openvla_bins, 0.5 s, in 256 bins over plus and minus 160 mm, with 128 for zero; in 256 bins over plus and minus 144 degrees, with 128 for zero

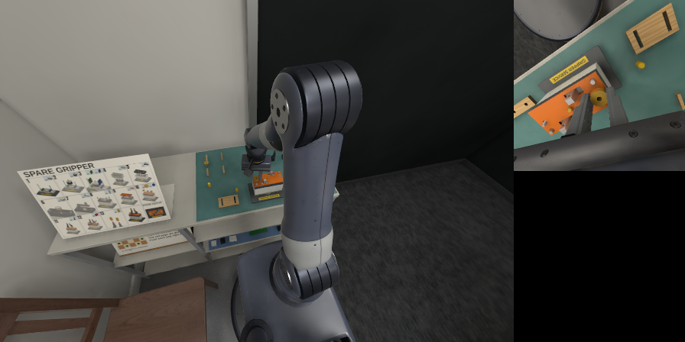R -3 28 738, -1 62 79, -100 -4 2, 22. Base. Head -13 52. Camera 732, 1 -62 -79

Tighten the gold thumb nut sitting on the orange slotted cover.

128 130 129 127 155 162 0 128 128 128 128 128
